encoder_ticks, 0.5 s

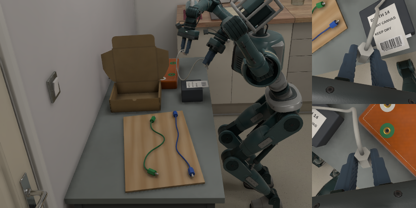R joints 130 30 -100 104 -63 78 17, 420 -50 1007, 23 18 -96, 82 -57 9, 22. L joints 150 26 -101 132 -66 92 61, 306 117 1004, 51 29 -81, -42 -74 -53, 22. Torso joints 228. Base. Camera 357 1829 1730, 11 -87 -49, -99 -9 -7
3531,2388,912,3232,1329,2940,2237,22,3760,2345,904,3555,1294,3094,2745,22,228,0,0,2048

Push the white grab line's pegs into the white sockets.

3532,2387,911,3231,1329,2940,2237,0,3760,2346,904,3556,1294,3093,2745,0,228,0,1,2049
